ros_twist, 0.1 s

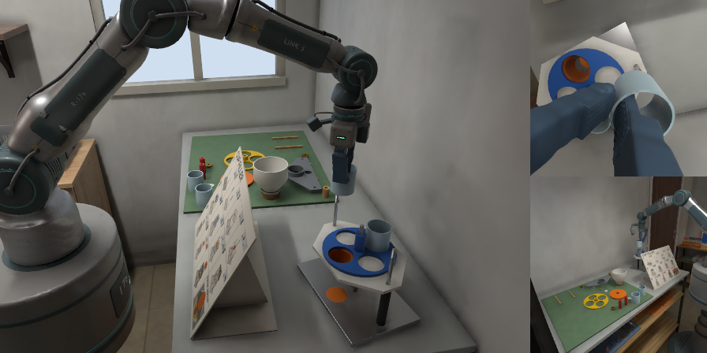R 685 10 291, 0 1 -100, 50 86 0, 6. Base. Camera 406 -735 733, 12 86 -49, 99 -15 -1

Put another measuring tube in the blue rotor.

twist: {linear: {x: 0.020, y: -0.136, z: -0.224}, angular: {x: 0.05, y: -0.03, z: -0.10}}
gripper: {position: 0.003}
cmd_vel: {linear: {x: 0.000, y: 0.000}, angular: {z: 0.00}}
